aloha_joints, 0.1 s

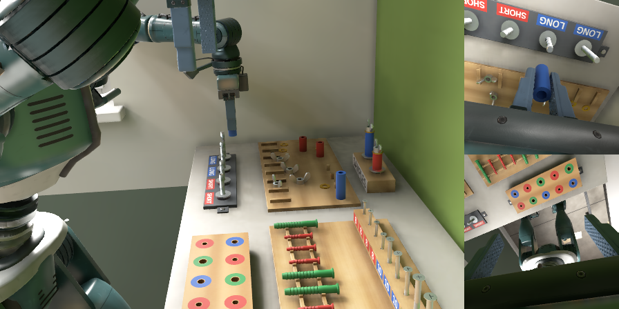R joints 113 20 -68 97 -62 115 -92, 349 -50 1229, 0 0 -100, 0 -100 0, 110. L joints 71 102 -71 127 93 -87 35, 288 427 981, 1 0 -100, -18 98 0, 19. Torso joints 402. Base. Camera 512 -681 1333, -19 92 -36, 98 18 -7
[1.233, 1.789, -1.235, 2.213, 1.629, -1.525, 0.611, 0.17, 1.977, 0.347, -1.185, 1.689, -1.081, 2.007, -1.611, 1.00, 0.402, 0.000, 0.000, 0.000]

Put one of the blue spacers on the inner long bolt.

[1.219, 1.854, -1.255, 2.251, 1.633, -1.490, 0.586, 0.00, 1.978, 0.347, -1.185, 1.689, -1.082, 2.007, -1.611, 1.00, 0.402, 0.000, 0.000, 0.000]
